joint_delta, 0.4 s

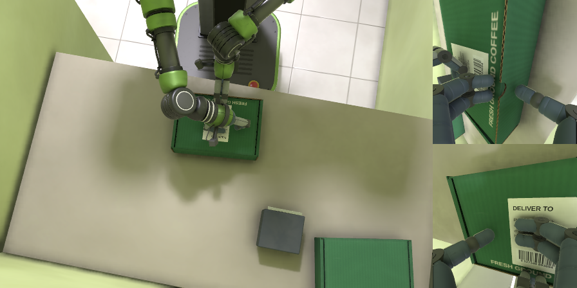R joints -17 7 74 60 -69 90, 488 45 87, 4 33 -94, 0 -94 -33, 26, tips 0 -22 129, 12 21 130, -12 20 131. L joints -44 -11 94 -1 -82 43, 395 7 64, 67 -2 -74, -74 1 -67, 27, tips 0 22 129, 12 -22 130, -12 -23 130. Torso joints 768. Base. Camera 777 32 1383, -18 -2 -98, -9 100 0

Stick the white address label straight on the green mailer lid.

R485442558505513509501t500501500i500501501m500503501 L503502496503498497498t500500500i500502500m500503500 B500500500
